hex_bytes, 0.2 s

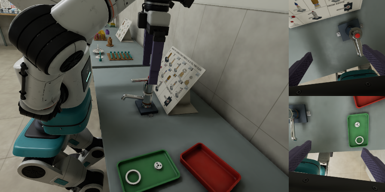R 33 191 458, 0 100 0, 13 0 -99, 128. L 36 209 793, 0 100 0, 13 0 -99, 128. Base. Camera 530, 5 53 85, 100 -9 0

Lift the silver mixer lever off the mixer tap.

8008008008008008000008008008008008008000008228007B7
